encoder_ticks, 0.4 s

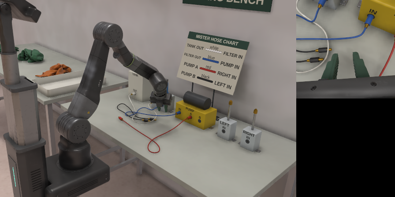R joints 1 33 89 27 34 -50, 615 -7 100, 44 25 -86, 50 -87 1, 28. Torso joints 399. Base. Camera -522 -1098 774, 64 68 -36, 74 -67 3
2055,2419,3059,2356,2437,1478,28,399,0,0,2048

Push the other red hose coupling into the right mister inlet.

2023,2381,3109,2437,2508,1259,28,399,0,0,2048
